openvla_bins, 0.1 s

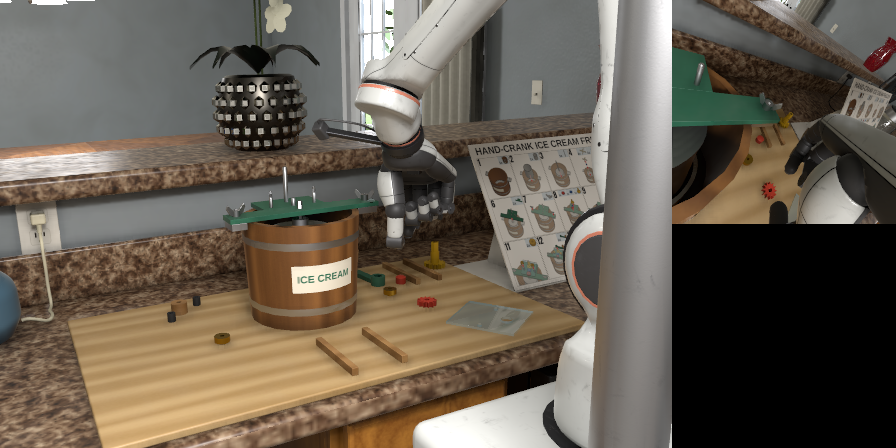R 115 33 1098, 4 97 25, 37 -25 90, 24, tips 23 34 156, 24 97 156, 8 62 104, -14 57 93, -30 56 84. Base. Camera 430, -3 -97 -24

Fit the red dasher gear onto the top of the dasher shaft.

136 139 136 127 121 128 46 128 128 128 128 128 128 128 128 129 128 128 128 128 128 128 128 128 128
